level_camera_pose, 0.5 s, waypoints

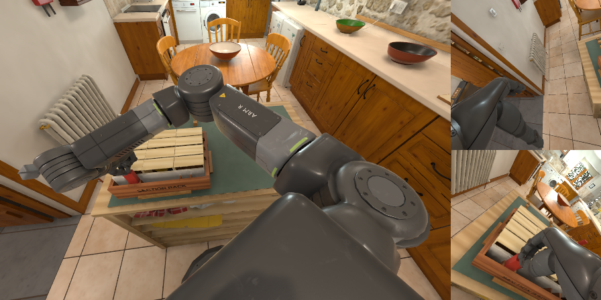R -326 447 281, 0 100 6, -12 -6 99, 0, tips 15 42 123, 23 50 124, 6 48 123, -10 40 63, -21 39 57. L -623 75 30, 1 100 0, 61 0 -79, 96, tips 15 12 123, 21 -106 124, 4 -106 125, -13 -107 122, -28 -104 102. Base. Head -38 50. Camera 605, 0 77 64, 100 0 0
R418612320500600506488494599000t500500500i500500500m500500500r500500500l500500500 L344519257501600500561500421096t500500500i500500500m500500500r500500500l500500500 B500500500 E500500

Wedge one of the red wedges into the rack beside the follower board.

R419620320499600505488495599000t501517493i499495498m499494497r500500495l500501496 L345519257500600500561500421096 E499500
